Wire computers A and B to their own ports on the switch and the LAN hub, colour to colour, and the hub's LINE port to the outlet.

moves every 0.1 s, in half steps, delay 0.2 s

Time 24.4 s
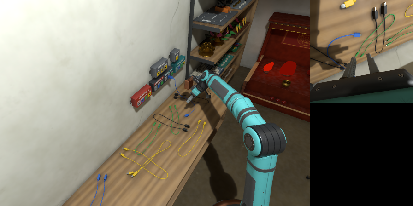C544 R547729490451587504446473420032

R498510492509450514500
R499512492508452516500
R499514490510452518500
R500514490510454518500
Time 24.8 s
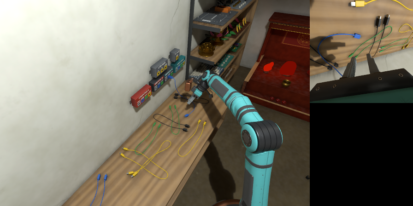C544 R547732489445583491476474406032

R501514490509454521500
R501516492509454521500
R500516492510456524500
R501518492510456525500
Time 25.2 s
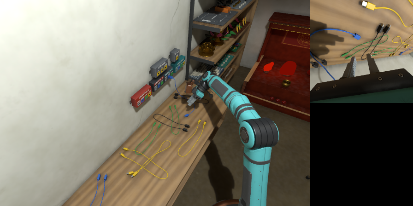C544 R546735488440578481504478402032

R499520490510458526500
R500522490510458529500
R499526489510460530500
R501528492509462529500
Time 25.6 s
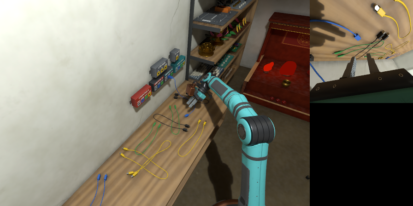C544 R547738487436571470530486406032

R501530492508466527500
R501532494504474520500
R501530494501484514500
R500522496
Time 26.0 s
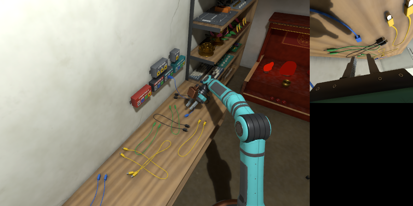C544 R547743486433562459550498414032

hold
hold
hold
R499496497
